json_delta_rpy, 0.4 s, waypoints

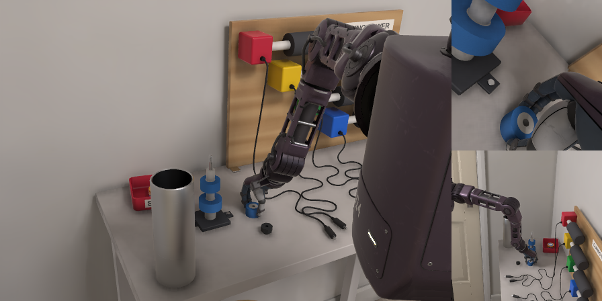R 212 -555 18, 0 0 -100, 55 -83 -1, 32, tips 13 17 104, 20 62 105, 5 62 105, -8 34 53, -17 33 48. Base. Camera 255 379 642, 3 -89 -45, -100 -4 2

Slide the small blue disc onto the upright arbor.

{"arm": {"position": {"x": 0.3, "y": -0.2, "z": 6.4}, "grip": 0.21, "thumb": {"thumb_x": 0.9, "thumb_y": 14.2, "thumb_z": -2.9}, "index": {"index_x": -1.2, "index_y": -8.1, "index_z": -1.0}, "middle": {"middle_x": -0.9, "middle_y": -7.3, "middle_z": -1.9}, "ring": {"ring_x": 0.1, "ring_y": -0.1, "ring_z": -3.4}, "little": {"little_x": 0.1, "little_y": 0.0, "little_z": -3.0}}, "base": {"forward": 0.0, "left": 0.2, "turn_left": 0.0}}
